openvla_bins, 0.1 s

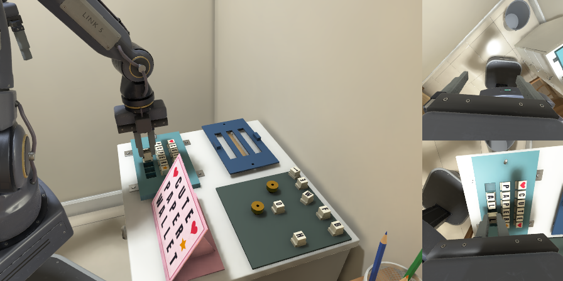R -158 23 738, 1 82 57, 95 -18 25, 17. L -531 -238 803, 0 82 58, 89 26 -37, 110. Base. Camera 1226, -1 -82 -58

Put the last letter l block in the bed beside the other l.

128 129 129 128 128 128 30 128 128 128 128 128 128 255 128 128 128
